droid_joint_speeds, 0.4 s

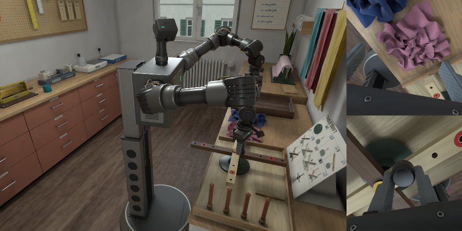R joints 109 22 -115 113 -67 9 -152, 478 -165 158, 0 -1 -100, -48 -88 1, 31. L joints 126 36 -129 94 -72 27 0, 551 349 272, 0 0 -100, 61 -79 0, 110. Torso joints 738. Base. Camera 353 -1089 789, -19 87 -45, 98 22 0

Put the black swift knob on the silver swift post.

[-0.04, -0.33, 0.05, -0.15, 0.04, 0.02, -0.41, 1.00, 0.00, -0.01, 0.00, 0.01, 0.00, 0.00, 0.01, 0.00, 0.001, 0.000, 0.000, 0.000]
